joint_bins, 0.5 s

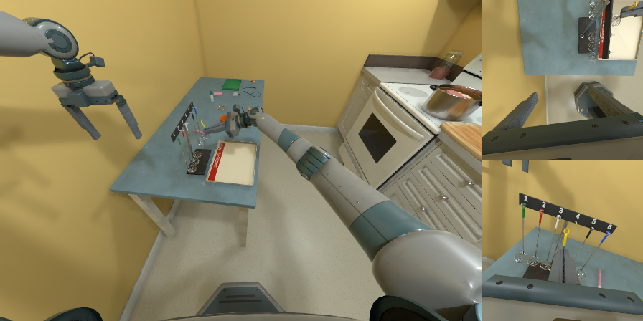R joints 65 5 -56 47 -67 55 -81, 795 150 215, 10 93 -36, 99 -5 15, 3. L joints -39 132 34 99 120 -74 31, 582 402 360, 0 0 -100, 0 -100 0, 128. Torso joints 767. Camera 137 0 692, 69 -2 -73, -3 -100 0

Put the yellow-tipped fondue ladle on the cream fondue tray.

147 133 102 129 107 159 116 1 128 128 128 128 128 128 128 255 128
